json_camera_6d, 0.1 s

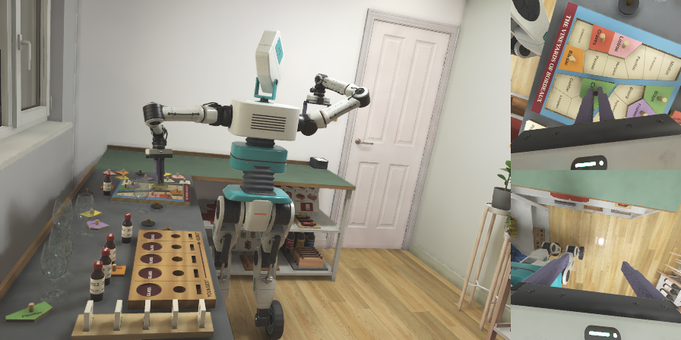R 344 -266 2250, -13 97 22, 97 7 25, 128. L -495 56 1996, 2 100 4, -76 4 -64, 11. Base. Camera 614, 13 -97 -22
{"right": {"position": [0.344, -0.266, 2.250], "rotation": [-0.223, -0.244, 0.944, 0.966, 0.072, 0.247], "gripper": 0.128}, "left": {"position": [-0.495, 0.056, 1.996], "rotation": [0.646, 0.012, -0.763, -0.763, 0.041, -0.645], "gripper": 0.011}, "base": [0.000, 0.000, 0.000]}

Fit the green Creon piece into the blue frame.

{"right": {"position": [0.344, -0.266, 2.250], "rotation": [-0.223, -0.243, 0.944, 0.966, 0.072, 0.247], "gripper": 0.128}, "left": {"position": [-0.496, 0.060, 1.996], "rotation": [0.658, 0.013, -0.753, -0.753, 0.046, -0.657], "gripper": 0.000}, "base": [0.000, 0.000, 0.000]}
